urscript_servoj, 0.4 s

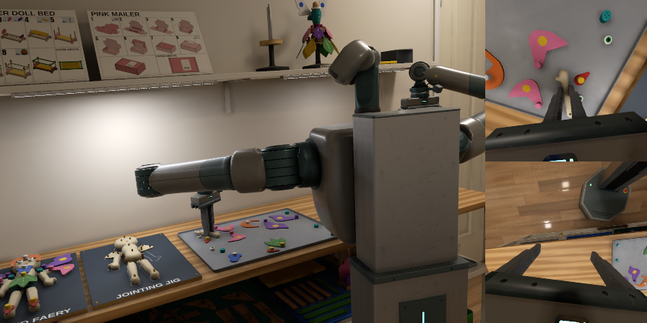R joints 127 72 -96 121 -64 109 -127, 419 -405 1111, 0 0 -100, 0 100 0, 128. L joints 79 56 -87 94 83 -84 82, 617 397 801, 0 0 -100, -69 72 0, 17. Torso joints 633. Base. Camera -920 519 1356, 97 -18 -18, -19 -98 -8
servoj([2.2249, 1.2525, -1.6675, 2.1036, -1.1129, 1.9086, -2.2204]) # right
rq_move(0) # right
servoj([1.3827, 0.9830, -1.5264, 1.6462, 1.4522, -1.4629, 1.4319]) # left
rq_move(222) # left
set_torso([0.633])
set_base([0.000, 0.000, 0.0000])

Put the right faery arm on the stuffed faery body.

servoj([1.4085, 0.9888, -1.5136, 1.6591, 1.4692, -1.4972, 1.4358]) # left
rq_move(231) # left
set_base([0.000, 0.000, 0.0001])
